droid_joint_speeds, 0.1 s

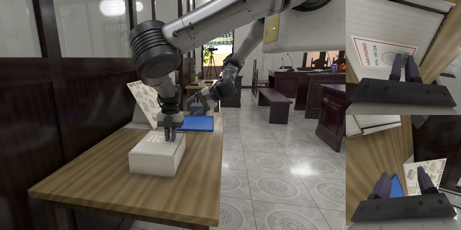R joints 35 53 -95 131 -30 -81 8, 364 -203 954, 87 0 -50, 50 1 87, 60. L joints 68 11 -112 90 66 -65 0, 425 -13 870, 2 0 -100, -100 -2 -2, 13. Torso joints 482. Base. Camera 225 758 1172, 23 -94 -26, -97 -23 -3

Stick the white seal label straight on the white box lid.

[0.01, 0.00, 0.01, -0.01, 0.01, 0.01, 0.00, 0.36, 0.36, 0.26, 0.14, 0.59, 0.18, -0.35, 0.14, 0.86, 0.002, 0.000, 0.000, 0.00]
